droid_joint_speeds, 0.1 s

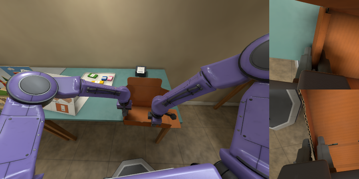R joints 145 14 21 132 -43 -34 -11, 357 -161 60, -2 1 -100, 98 -20 -2, 16. L joints 117 6 46 94 -43 -60 71, 471 16 43, 0 0 -100, -20 -98 0, 14. Torso joints 682. Base. Camera 129 -9 638, 68 -8 -72, -12 -99 0

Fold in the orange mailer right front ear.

[0.69, 0.30, -0.05, 0.26, 0.63, -0.45, 0.30, 0.83, 0.01, -0.01, 0.00, 0.01, 0.00, 0.00, 0.01, 0.91, 0.000, 0.000, 0.000, 0.00]
